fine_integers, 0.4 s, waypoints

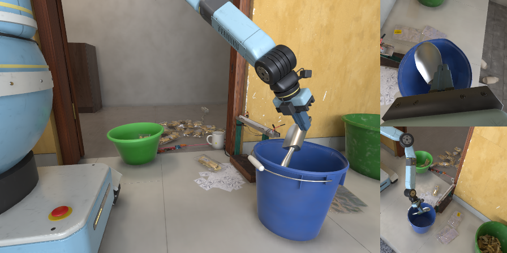R 953 8 362, 59 4 -81, 38 -90 23, 1. Camera 494 -542 534, 16 95 -28, 99 -17 0
95277,767,36181,28161,6706,9273,104

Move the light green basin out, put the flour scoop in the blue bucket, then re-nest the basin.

95249,895,24308,28203,6628,9172,0
